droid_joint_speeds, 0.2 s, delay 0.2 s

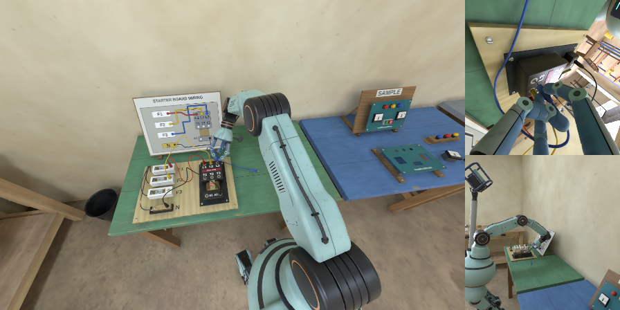R joints 2 57 63 28 92 -156, 489 100 98, -54 49 -68, -58 37 73, 17, tips 0 28 100, 11 4 145, -9 0 142. Torso joints 277. Base. Head -20 53. Camera 42 185 718, 56 -20 -80, -34 -94 0

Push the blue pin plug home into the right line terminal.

[0.00, 0.01, 0.01, 0.00, -0.02, 0.00, 0.99, 0.000, 0.000, 0.000, 0.000, 0.000, 0.000, 0.000, 0.000, 0.000, 0.000, 0.000, 0.000, 0.00, 0.00, 0.00]
